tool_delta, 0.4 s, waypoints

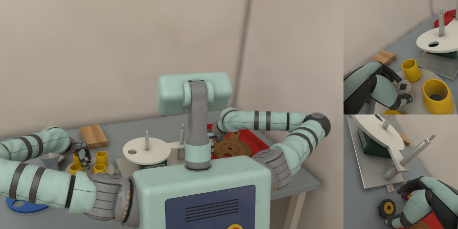R 165 762 1178, 0 100 0, -78 0 63, 51, tips 13 8 105, 20 71 105, 5 72 105. L -261 733 1024, 37 93 2, 3 0 -100, 14, tips 12 -22 104, 13 -59 105, 5 -38 53. Base. Camera 812, 2 45 89, 100 -5 0

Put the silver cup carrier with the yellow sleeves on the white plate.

R499500500500500500501t500500500i500501500m500500500 L624457420489500528486t506461479i507541477m500500500 B500500500
